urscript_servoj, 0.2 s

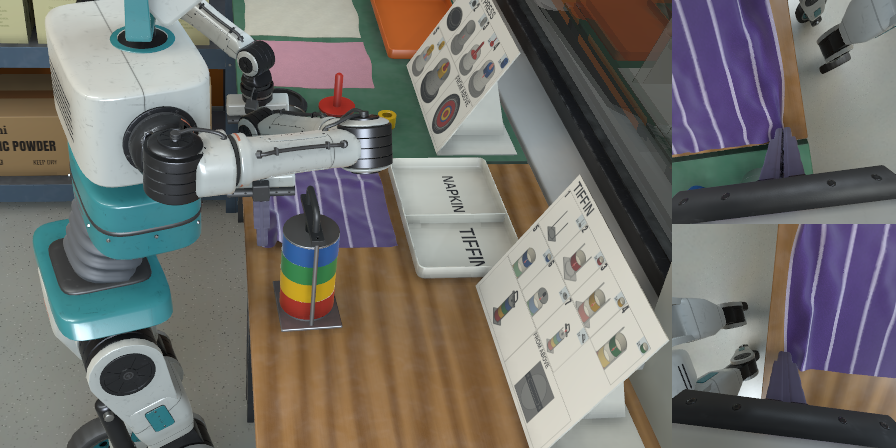R joints 87 3 -114 111 76 -70 40, 291 24 14, 4 -1 -100, 95 -32 4, 0. L joints 78 63 -104 119 71 -70 -50, 377 272 13, 5 -2 -100, -94 33 -5, 2. Torso joints 383. Base. Camera -258 -1398 1222, 36 71 -61, 91 -40 7
servoj([1.5240, 0.0550, -1.9892, 1.9346, 1.3322, -1.2240, 0.6989]) # right
rq_move(255) # right
servoj([1.3637, 1.1030, -1.8081, 2.0713, 1.2416, -1.2133, -0.8663]) # left
rq_move(251) # left
set_torso([0.383])
set_base([0.000, 0.000, 0.0000])

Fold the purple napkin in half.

servoj([1.5483, 0.0692, -1.9633, 1.9518, 1.3600, -1.2402, 0.6888]) # right
rq_move(195) # right
servoj([1.3612, 1.1011, -1.8102, 2.0682, 1.2392, -1.2113, -0.8665]) # left
rq_move(255) # left
